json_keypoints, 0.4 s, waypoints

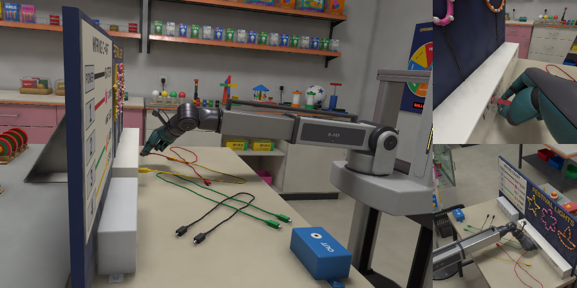R 883 -164 54, 60 -6 -80, -9 -100 1, 0, tips 14 41 121, 15 64 122, 7 33 70, -8 29 64, -17 31 57. Base. Camera 994 972 363, -31 -92 -23, -95 30 7
{"arm": {"points": [811.1, -156.3, 149.7, 883.8, -153.9, 53.8, 882.0, -173.8, 54.0], "thumb": [13.5, 41.4, 121.0], "index": [15.5, 63.7, 122.4], "middle": [6.7, 32.6, 70.4], "ring": [-7.6, 29.3, 64.5], "little": [-17.0, 30.6, 57.1]}, "base": [0.0, 0.0, 0.000]}

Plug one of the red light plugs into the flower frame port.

{"arm": {"points": [810.6, -160.9, 147.2, 883.5, -154.4, 51.5, 882.7, -174.4, 51.7], "thumb": [20.7, 76.4, 99.0], "index": [23.5, 24.8, 104.9], "middle": [6.9, 32.5, 70.6], "ring": [-7.9, 29.5, 63.1], "little": [-16.2, 30.8, 58.2]}, "base": [0.2, 0.0, 0.000]}
